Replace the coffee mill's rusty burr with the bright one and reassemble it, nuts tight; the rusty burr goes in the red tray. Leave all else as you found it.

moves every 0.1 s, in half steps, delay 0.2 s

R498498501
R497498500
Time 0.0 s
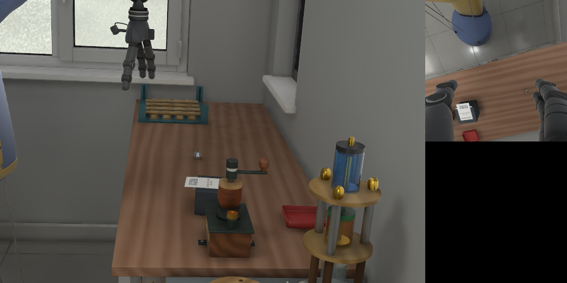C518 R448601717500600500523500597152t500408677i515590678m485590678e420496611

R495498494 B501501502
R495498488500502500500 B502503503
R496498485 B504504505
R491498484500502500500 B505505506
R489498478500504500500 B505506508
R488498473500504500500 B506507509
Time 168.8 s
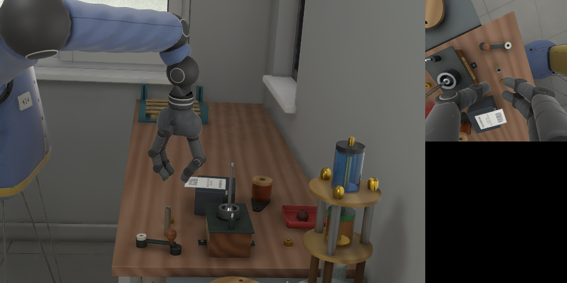C518 R485639611498600508409495541026t500475676i515524678m485524678e430535516

R496532501494510500500
R496512501497504500500
hold
hold
hold
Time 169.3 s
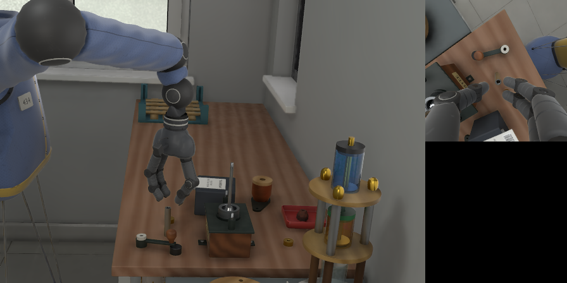C518 R484649610498600501415498552027t500474677i515524678m485524678e434536518

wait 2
R498508501
R498524501
R498548501
R498568501e520540496
R497570500e519538497
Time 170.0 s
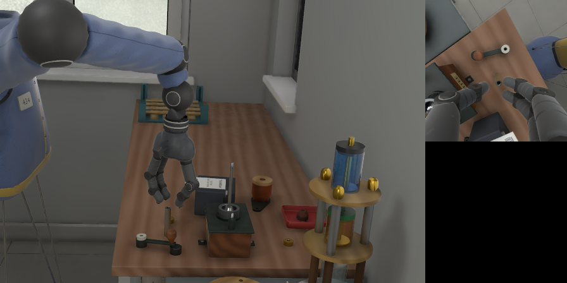C518 R484653611498600501415498552027t500474677i515524678m485524678e437540518

R497560500e515534496
R497542500
R497524500
R498508501
hold
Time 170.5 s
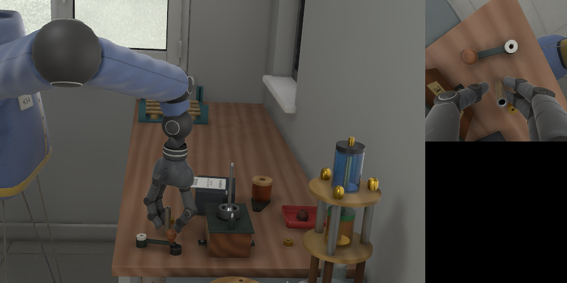C518 R484670610498600501415497552027t500474677i515524678m485524678e441547519

hold
Rt500504500i500496500m500496500
Rt500505500i500495500m500495500
Ri500495500
Rt500505500i500495500m500495500
Rt500505500i500495500m500495500
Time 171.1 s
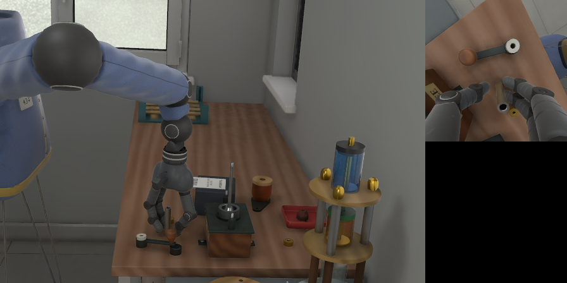C518 R484671610498600502415498552020t500478676i515521678m485521678e441547518

Rt500505500i500495500m500495500
Rt500505500i500495500m500495500
Rt500505500i500495500m500495500
Rt500505500i500494500m500495500
Rt500500501i500494500m500495500
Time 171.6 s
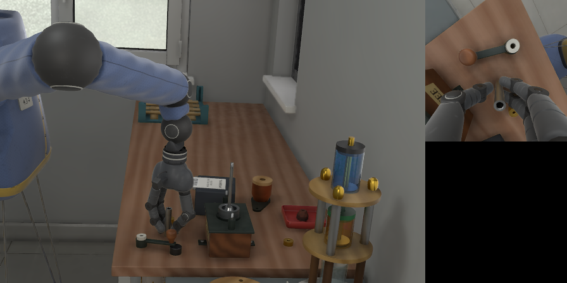C518 R484671610498600502415498552007t500485676i515514678m485515678e441547518

Rt500499500i500494500m500494500
Rt500503499i500497499m500498499
Rt500507497i500496497m500497498
Rt500511496i500494496m500495497
Rt500511495i500492496m500493497
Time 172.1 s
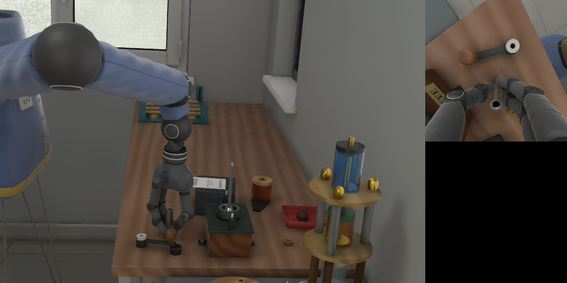C518 R484671610498600502415498552002t500485677i515510679m485510679e441547518

hold
hold
R498486504
R500472503500496500500
R504450505500490500500
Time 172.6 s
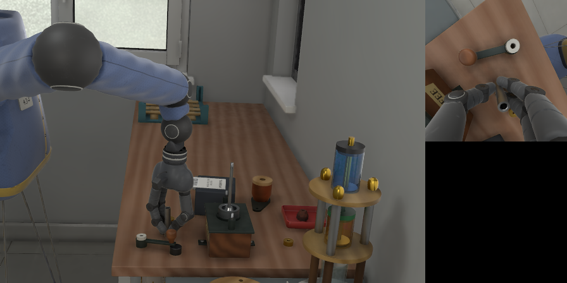C518 R484670610498600502415498552000t500488676i515510678m485510678e441547518

R513428510500484500500e488462508
R530416517500480500500e495450522
R546410524500476500500
R556412526497476500500
R559414521497476500500
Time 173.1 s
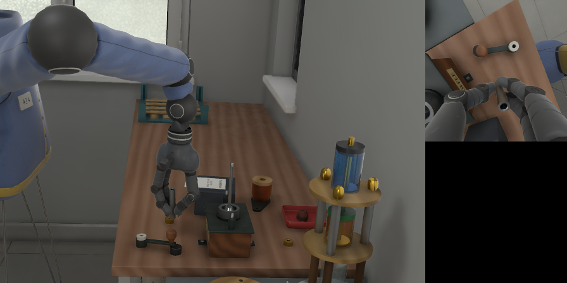C518 R490653613498600502408498540000t500488676i515510678m485510678e439536523

R560414512500474500500e506454535
R559412502500474500500e494436539
R558412491500476500500e485426541
R554414480499476498500e483440533
R550418473499476498500e480442532
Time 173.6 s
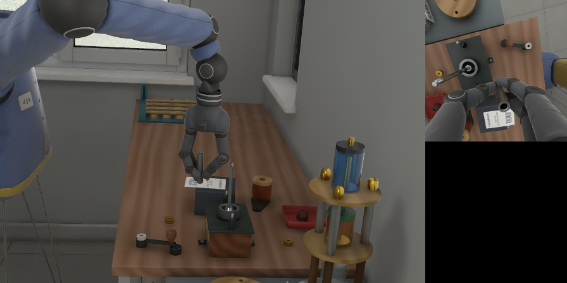C518 R506630615497600501401497516000t500488676i515510678m485510678e439519534

R546428471499478498500e479440537
R536448477499482498500e488460529
R524472485499486498500e499484514
R514496491499490498500
R505512496500492500500
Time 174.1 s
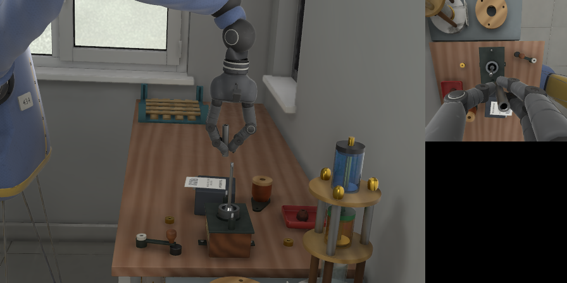C518 R519612608498600500400498496000t500488676i515510678m485510678e435506542

R498510501
hold
R495496504499500498500
hold
hold
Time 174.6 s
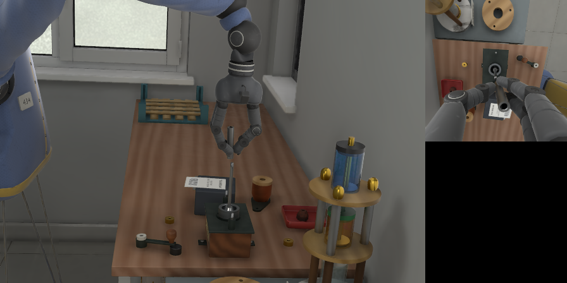C518 R520614607498600500400498491000t500488676i515510678m485510678e436507542

hold
hold
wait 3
R504498499498500504500
R509500495498500507500
R509504495498500507500
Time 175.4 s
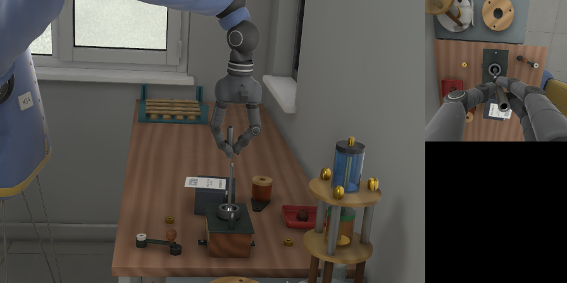C518 R520614607498600499400498491000t500488676i515510678m485510678e437507543

R505508493497500505500
R500510497
R498510501
R498506501
hold
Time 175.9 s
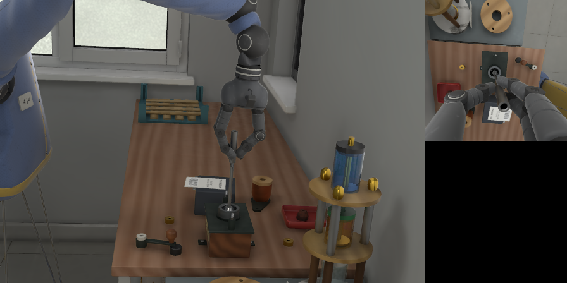C518 R522616605493600498401492491000t500488676i515510678m485510678e440508546

hold
hold
R497506503
R497522503
R498544501
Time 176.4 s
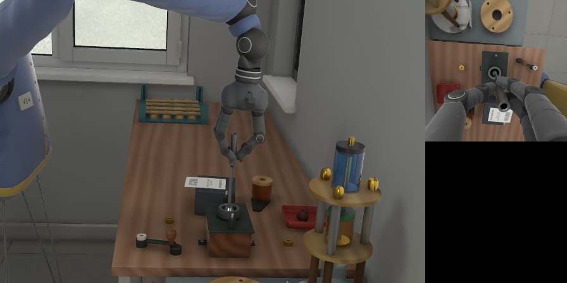C518 R522618605493600498401493491000t500488676i515510678m485510678e441508545

R498562501e521532490
R497574503e523538491
R497576503e525542489
R496566501e522540489
R496552501e519532492
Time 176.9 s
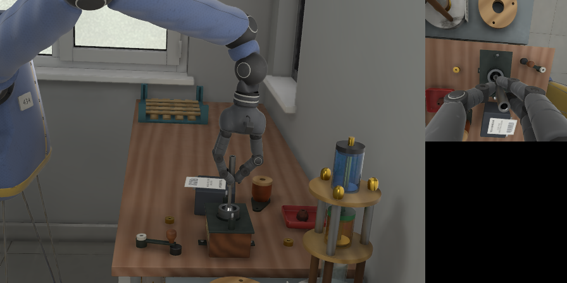C518 R523636605492600497401492491000t500488676i515510678m485510678e446517543

R497534503
R497520503
R497508503
hold
hold
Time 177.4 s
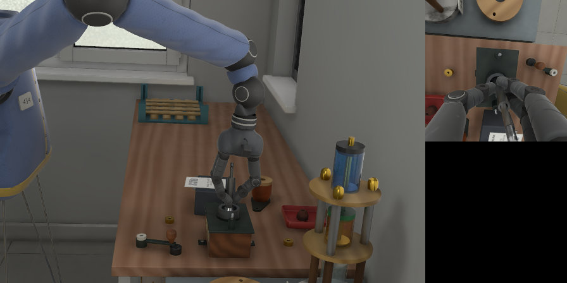C518 R522646605493600498401493491000t500488676i515510678m485509678e449521542

R498498501t500508497m500495498
R498496501t500498500i500503500m500505500
Rt500478501i500522501m500523501
Rt500470501i500527501m500527501
Rt500468500i500533500m500532500
hold
R500488503500502500500
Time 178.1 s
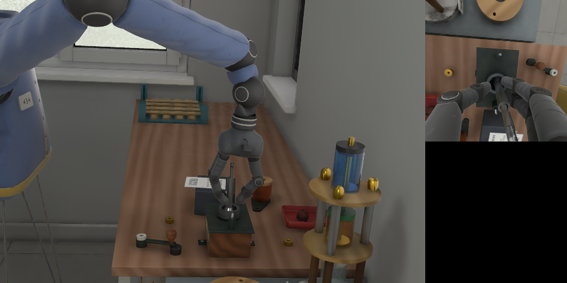C518 R522646605493600498401493491041t500466677i515530679m485530679e449522542

R498478504500504500500t500497500
R500468513500508500500i500501500
R506466526499514498500
R516482550499520498500
R523500570499524498500e539506543
